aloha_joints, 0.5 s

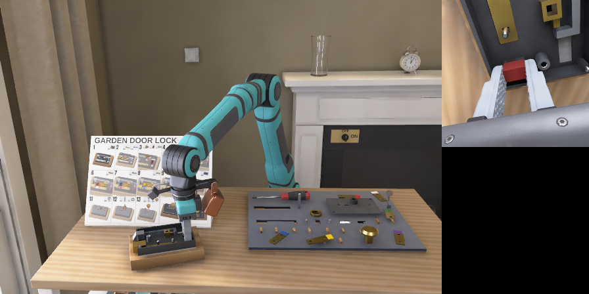R joints 24 20 84 1 76 -132, 785 -323 66, 0 1 -100, -95 -30 0, 23. Camera 1789 -126 681, -94 -9 -33, -8 100 -3
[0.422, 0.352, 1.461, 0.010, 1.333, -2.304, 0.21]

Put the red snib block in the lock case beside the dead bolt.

[0.422, 0.354, 1.472, 0.010, 1.320, -2.304, 0.00]
